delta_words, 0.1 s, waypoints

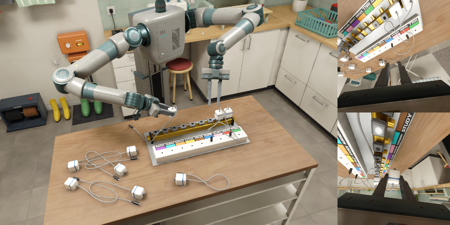R -29 816 1048, 68 61 41, -43 -12 89, 39. L 179 700 943, -9 82 -57, 99 -1 -16, 29. Base. Camera 949, -3 62 79, 100 5 0

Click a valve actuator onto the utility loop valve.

R right 100 up 10 away 10 cw 2 tipright 2 close 10 L right 1 tipaway 0 B500500500
